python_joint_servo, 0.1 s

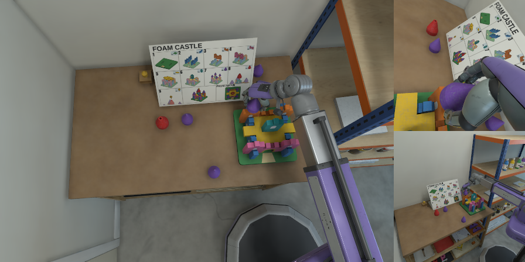R joints 12 94 126 27 -75 -47, 700 -48 1009, -13 3 -99, 83 55 -9, 45, tips 15 15 122, 23 75 123, 7 75 123, -8 28 65, -16 31 57. Torso joints 680. Base. Camera 438 316 2004, 25 -12 -96, -43 -90 0
arm.servo_j([0.215, 1.633, 0.126, 0.465, -1.309, -0.812])
arm.gripper.move(0.045)
arm.move_thumb(0.015, 0.015, 0.122)
arm.move_index(0.023, 0.075, 0.123)
arm.move_middle(0.007, 0.075, 0.123)
arm.move_ring(-0.008, 0.028, 0.065)
arm.move_little(-0.016, 0.031, 0.057)
torso.move(0.680)
base.move(0.000, 0.000, 0.000)

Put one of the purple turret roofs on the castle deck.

arm.servo_j([0.214, 1.626, 0.127, 0.466, -1.303, -0.814])
arm.gripper.move(0.030)
arm.move_thumb(0.016, 0.028, 0.120)
arm.move_index(0.022, 0.068, 0.122)
arm.move_middle(0.006, 0.068, 0.121)
arm.move_ring(-0.008, 0.028, 0.063)
arm.move_little(-0.016, 0.031, 0.058)
